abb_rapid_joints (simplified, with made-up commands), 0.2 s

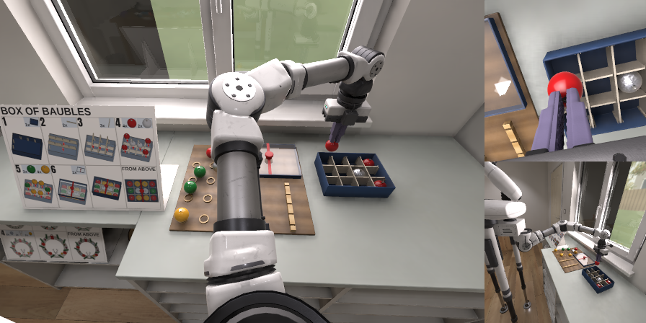R joints -27 110 98 75 69 88 -60, 831 -110 137, -1 1 -100, 23 -97 -1, 5. Torso joints 545. Base. Head 16 45. Camera 248 22 559, 68 19 -71, 28 -96 0
MoveAbsJ [-27.3,109.8,98.1,75.2,68.7,88.1,-59.6], v10, fine, tool0;
g_MoveTo 5.3;
Set_torso [544.7];
Set_base [0.0,0.0,0.0];
Set_head [16.0,45.1];

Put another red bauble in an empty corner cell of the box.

MoveAbsJ [-27.9,108.7,98.9,76.9,69.9,86.0,-60.6], v100, fine, tool0;
g_MoveTo 6.8;
Set_base [0.0,0.2,0.0];
